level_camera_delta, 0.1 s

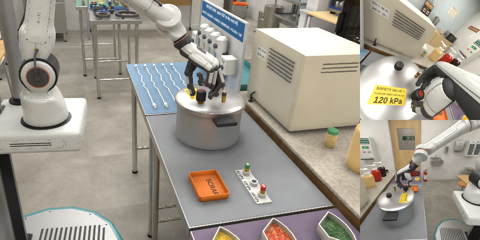R 107 516 1226, 0 100 0, 99 0 -14, 46, tips 22 33 177, 34 100 178, 8 100 178, -14 57 94, -30 56 84. Base. Camera 735, 2 46 89, 100 -5 0

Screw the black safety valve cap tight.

R500499499501482499500t500500500i500500500m500500500r500501499l500500500 B500500500
